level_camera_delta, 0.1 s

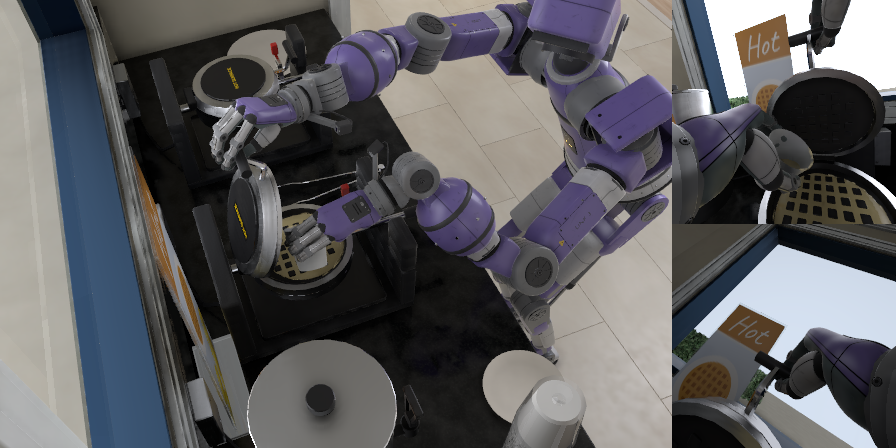R -212 750 728, -65 50 -58, -37 -87 -33, 0, tips 15 39 124, 21 51 125, 4 52 124, -12 48 122. L -104 920 698, -65 76 1, 57 47 68, 55, tips 15 -10 124, 21 -81 125, 4 -80 126, -13 -78 121. Camera 1158, -4 78 62, 100 5 0

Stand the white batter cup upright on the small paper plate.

R502498502500500500501t499511496i499494498 L500497499518500506485t500487499i500506500m500504499r500502500
